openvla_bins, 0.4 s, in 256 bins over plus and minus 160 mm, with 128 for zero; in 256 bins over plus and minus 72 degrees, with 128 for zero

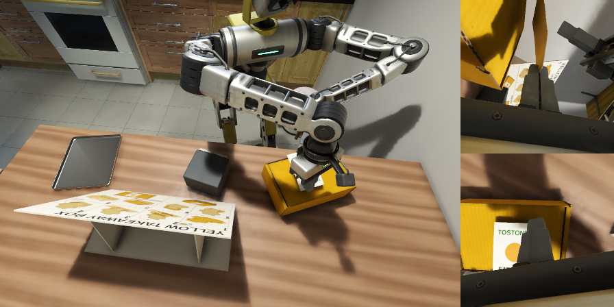R 205 84 534, 11 68 72, -86 43 -28, 0. L 215 -8 631, -42 80 -42, 3 -45 -89, 0. Base. Camera 660, 1 -53 -85

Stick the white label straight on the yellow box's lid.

155 128 167 132 137 147 0 132 143 144 141 124 130 0 128 128 128
